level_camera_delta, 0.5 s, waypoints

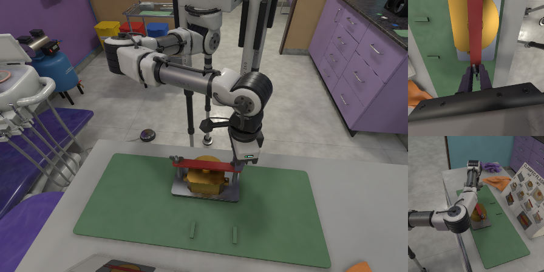R 86 444 305, 1 100 0, -10 0 100, 16. Base. Camera 565, -1 74 67, 100 1 0

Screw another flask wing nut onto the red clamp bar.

R499501500501586500493 B500501500
